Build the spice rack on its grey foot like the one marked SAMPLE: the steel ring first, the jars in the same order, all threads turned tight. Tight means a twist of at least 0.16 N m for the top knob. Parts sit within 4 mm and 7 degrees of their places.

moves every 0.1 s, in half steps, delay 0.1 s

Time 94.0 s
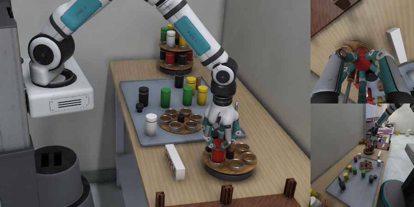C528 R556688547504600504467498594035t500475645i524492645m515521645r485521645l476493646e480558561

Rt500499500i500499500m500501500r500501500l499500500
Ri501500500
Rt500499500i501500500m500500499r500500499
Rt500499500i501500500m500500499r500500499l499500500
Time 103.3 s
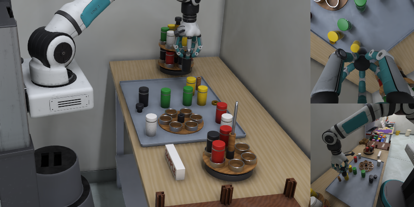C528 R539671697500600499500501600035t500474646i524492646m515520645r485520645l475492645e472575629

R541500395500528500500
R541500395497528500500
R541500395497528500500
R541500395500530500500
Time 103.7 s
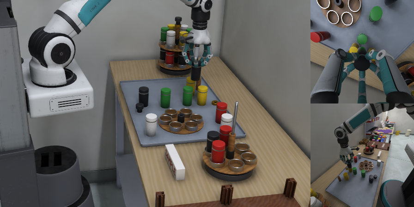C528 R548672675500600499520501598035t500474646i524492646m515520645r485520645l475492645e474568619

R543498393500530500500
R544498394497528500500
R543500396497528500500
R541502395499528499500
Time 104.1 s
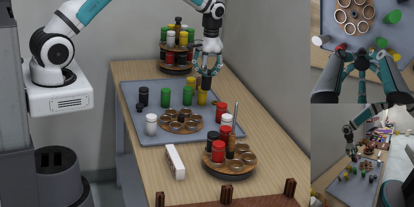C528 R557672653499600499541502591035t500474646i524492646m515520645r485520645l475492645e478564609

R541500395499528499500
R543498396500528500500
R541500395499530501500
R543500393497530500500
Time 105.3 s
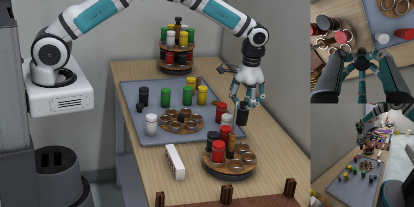C528 R582674586497600498588504547035t500474646i524492646m515520645r485520645l475492645e491569581

R496508412499520499500
R481520434499518499500
R483526463499512499500
R489526485
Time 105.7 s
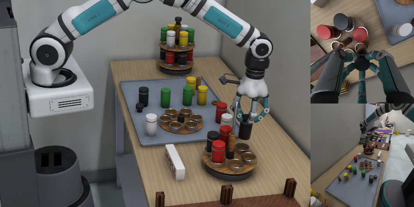C528 R581678569497600498594503533035t500474646i524492646m515520645r485520645l475492645e491569573

R496518496
hold
hold
hold
hold
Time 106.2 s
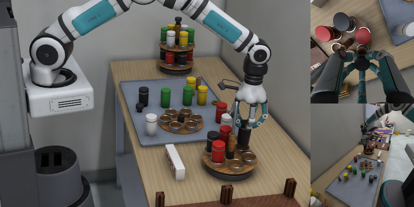C528 R581681568498600497595503532035t500474646i524492646m515520645r485520645l475492645e492570572

hold
R497498503
hold
R497498503l517505491
hold
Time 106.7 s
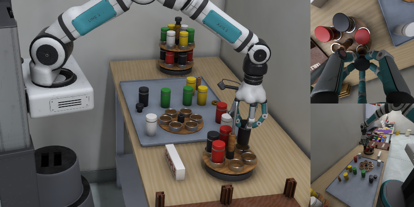C528 R581681569498600497595503532035t500474646i524492646m515520645r485520645l475492645e492570573

hold
R499512499
R500528497501500501500
R501534499
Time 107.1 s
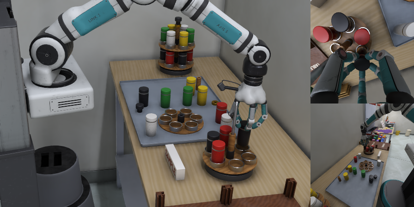C528 R581683569497600497595503533035t500474646i524492646m515520645r485520645l475492645e492571573

R500528500
R497520500
R497514500t500509496i486504493m492488493r509488493l513504494
R499506499t500503499i495501498m497496498r503496498l504501498
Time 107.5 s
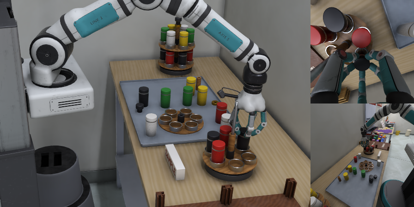C528 R581690569497600498595504533035t500474646i524492646m515520645r485520645l475492645e495575572

Rt500499500i501500500m500501500r500501500l499500500
Rm500501500
Rm500501500r500501500
Rt500499500i501500500m501501500r499501500l499500500
Rt500497500i502499500m502502500r498502500l497499500
Rt500496500i504499500m502503500r498503500l496499500
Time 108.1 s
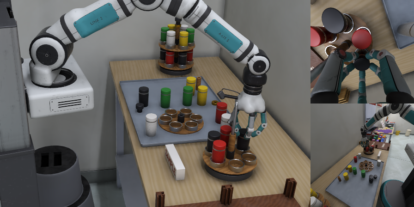C528 R581690569497600498595504533039t500472646i526492646m516522646r484522646l473491646e495575572

Ri503499500l497499500
Rt500499500m501501500r499501500l499500500
Ri502499500m501502500r499502500
Rt500499500m501502500l499500500
Rr499502501l499499501
Ri501500501m501502501l498499501
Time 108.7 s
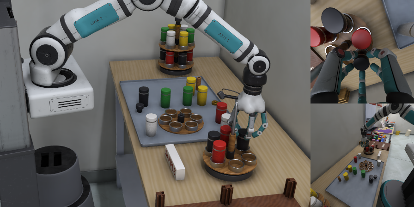C528 R581690569497600498595504533048t500468646i530490646m518526646r481526646l470490646e495575572

hold
R497494500t500499500i501500500r499501500
R496478502i501500500m501501500
R493460507
R482448532
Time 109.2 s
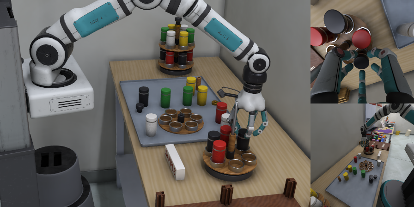C528 R581687569497600498595504532051t500467646i532490647m520527647r480527647l468490647e495574572

R469452558
R454472577500498500500
R443496584
R435508584501498499500
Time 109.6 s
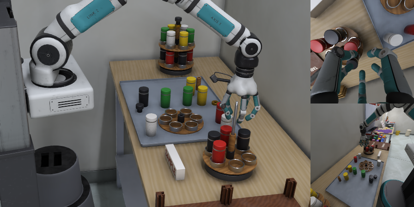C528 R574680582497600498594503533052t500466646i532490647m520528647r480528647l468490647e489566577

R430508580
R426508576
R424508575
R423508573501498499500
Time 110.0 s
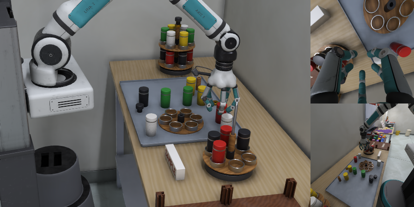C528 R559682599498600498594502534052t500466646i532490647m520528647r480528647l468490647e481559585

R423508570
R421508569
R422508572
R422508572501498501500
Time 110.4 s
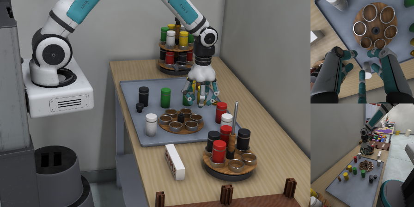C528 R543684615499600498594501535052t500466646i532490647m520528647r480528647l468490647e473553591

R423508570
R423508570
R423508570501498499500
R421508569
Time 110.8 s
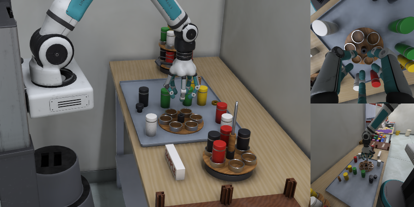C528 R525687633500600498593501536052t500466646i532490647m520528647r480528647l468490647e464550599

R421506569
R423508570
R423508570503498500500
R424508569
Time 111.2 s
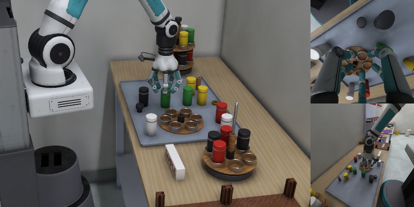C528 R511688647500600498593500536052t500466646i532490647m520528647r480528647l468490647e459549604

R427506566
R436506558
R446506548
R461504535
